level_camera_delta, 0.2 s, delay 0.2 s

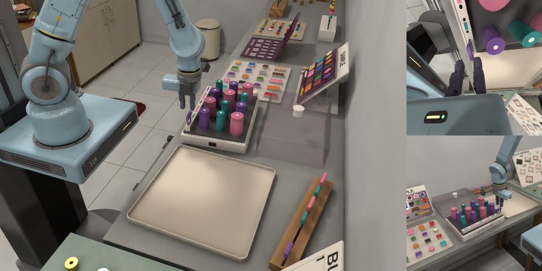R -37 507 810, 1 100 0, 96 -1 -27, 19. Camera 633, 0 61 79, 100 0 0

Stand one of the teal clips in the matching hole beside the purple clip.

R551439457500504500500
